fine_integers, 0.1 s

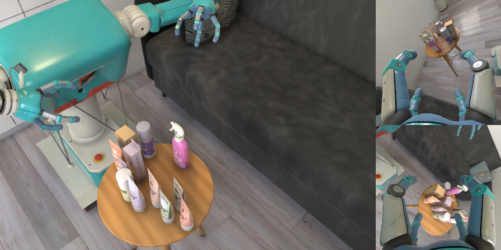R 449 -147 829, 6 79 -61, 100 -4 6, 105, tips 0 -59 123, 59 0 123, 0 59 123, -59 0 123. L 429 317 815, 49 -72 -50, -78 -61 12, 106, tips 0 60 123, 60 0 123, 0 -60 123, -60 0 123. Camera 1149 -285 1447, -53 40 -75, 64 76 -5
44898,-14671,82851,-17001,-16874,-8966,10525,0,-5950,12309,5916,0,12330,0,5916,12330,-5917,0,12329,42934,31665,81470,21423,-9508,11441,10605,0,5983,12342,5963,0,12344,0,-5962,12344,-5962,0,12344

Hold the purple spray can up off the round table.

47265,-13522,83236,-16424,-18311,-9246,9161,0,-5406,12311,5138,0,12317,0,5137,12317,-5138,0,12317,46156,28453,78810,20581,-8822,11368,9130,0,5432,12344,4943,0,12347,0,-4943,12347,-4942,0,12347
